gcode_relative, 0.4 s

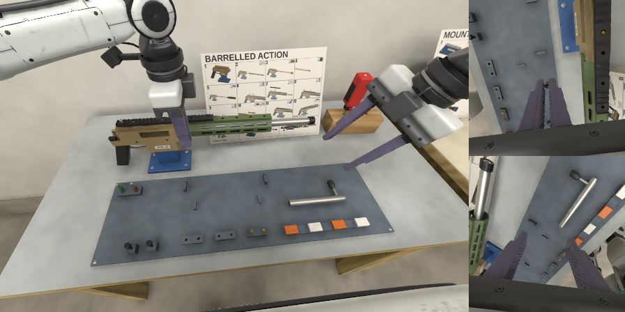R 399 -264 1023, 16 34 -92, -90 -32 -28, 66. L 487 75 1001, -1 -1 -100, 100 0 -1, 8. Base. Head -6 51. Camera 146 -8 1344, 63 -7 -78, -10 -99 0

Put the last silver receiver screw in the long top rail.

T2 G91 G1 X68.1 Y31.8 Z27.2 A0.0 B0.0 C0.0 S0.1
